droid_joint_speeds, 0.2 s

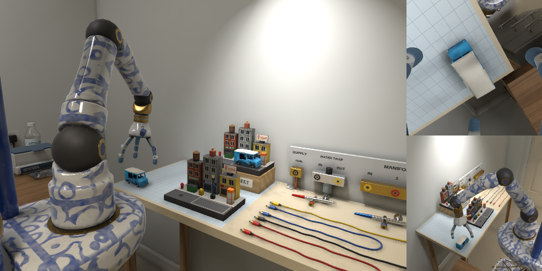R joints -40 29 -9 101 11 59 -94, 406 255 914, -17 0 -99, -48 87 8, 135, tips 0 -75 147, 65 38 147, -65 38 147. Torso joints 501. Base. Camera -205 -575 1206, 77 61 -19, 62 -78 1

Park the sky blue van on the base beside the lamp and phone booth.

[-0.13, 0.11, 0.11, 0.34, 0.05, -0.47, 0.13, 0.05, 0.000, 0.000, 0.000, 0.000, 0.000, 0.000, 0.000, 0.000, 0.000, 0.000, 0.000, 0.000, 0.00]
